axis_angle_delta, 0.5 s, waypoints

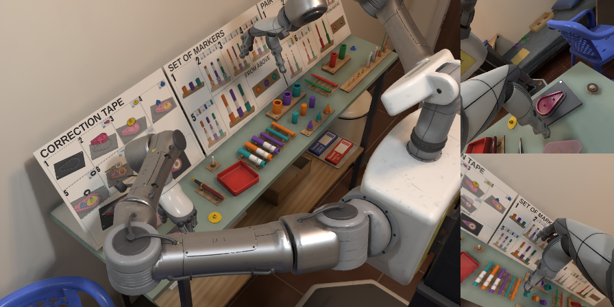R 548 -123 303, 0 0 -100, 100 0 0, 104, tips 9 -10 133, 25 112 135, 7 113 135, -11 113 131. L 478 305 45, 0 1 -100, 100 -5 0, 72, tips 9 9 133, 17 -111 135, 7 -47 80, -11 -44 71. Base. Camera -103 799 1123, 44 -53 -72, -77 -64 0

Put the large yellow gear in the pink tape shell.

right position: 0.0 0.1 0.0; rotation: 0.14 -0.99 -0.08 0.1
left position: -0.3 -2.8 0.5; rotation: -0.04 0.30 0.95 4.3; gripper: 5.6; thumb: 0.2 -1.1 0.0; index: 0.0 1.2 0.1; middle: 0.0 0.0 -0.1; ring: 0.0 0.0 -0.1
base: 0.0 0.0 0.0
